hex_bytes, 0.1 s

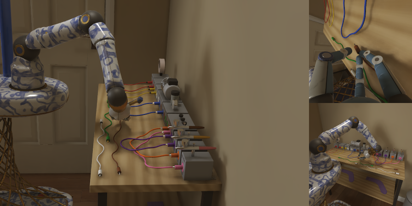R -105 623 1468, 2 64 77, -4 77 -64, 16, tips 0 -32 146, 8 1 150, -8 1 149. Base. Camera 660, 2 35 94, 100 -6 0

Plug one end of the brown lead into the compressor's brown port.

7FE7F67F7800800800FF38008008007FF7F2801800800800800800800
